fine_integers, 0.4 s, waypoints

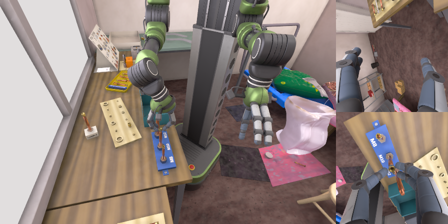R 442 94 142, 8 -5 -100, 59 -80 9, 17, tips 0 -17 146, 12 16 146, -12 18 146. L 380 389 258, 62 35 -71, -61 -35 -71, 126, tips 0 75 145, 12 -74 147, -12 -74 147. Base. Camera 759 396 601, -58 -48 -65, -65 76 1
44197,9415,14213,29165,9530,999,1667,0,-1707,14559,1151,1573,14577,-1152,1767,14625,38000,38873,25764,-20868,12105,-5027,12610,0,7518,14543,1151,-7408,14653,-1151,-7408,14653,0,0,0

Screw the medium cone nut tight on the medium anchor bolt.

44674,9117,14350,19756,24171,1228,1845,0,-1882,14561,1152,1668,14677,-1151,1790,14626,37962,38897,25774,-20866,12103,-5028,12610,0,7520,14542,1152,-7410,14652,-1151,-7410,14652,-10,-12,0
